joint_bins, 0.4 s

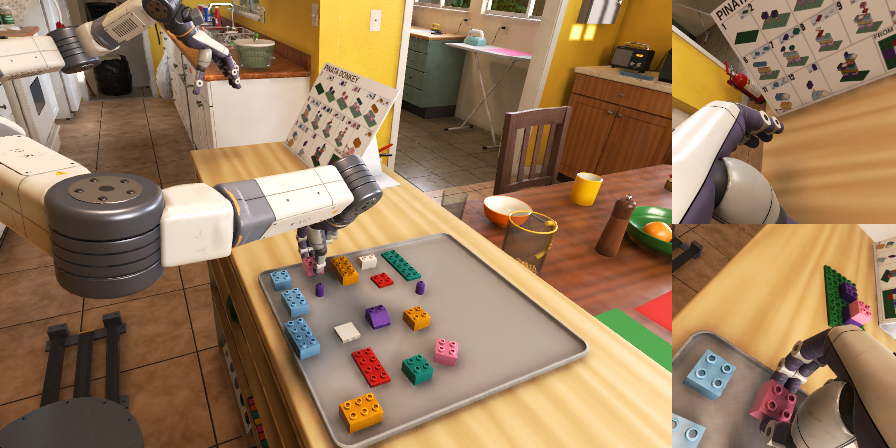R joints 62 81 -69 81 123 -71 -77, 478 -481 44, 0 0 -100, 39 92 0, 27, tips 15 25 124, 23 67 125, 7 67 126, -10 41 59, -22 41 53. L joints 90 18 -66 88 55 -97 60, 624 32 248, 0 0 -100, -100 0 0, 96, tips 15 12 123, 21 -106 124, 4 -106 125, -13 -107 122, -28 -104 102. Torso joints 704. Camera 29 -944 495, 64 59 -50, 69 -72 4

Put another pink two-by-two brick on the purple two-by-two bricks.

138 126 135 154 101 151 204 33 128 128 128 128 128 128 128 128 128 128 129 127 128 129 127 128 128 128 127 128 128 128 255 128 128 128 128 128 128 128 128 128 128 128 128 128 128 128 128
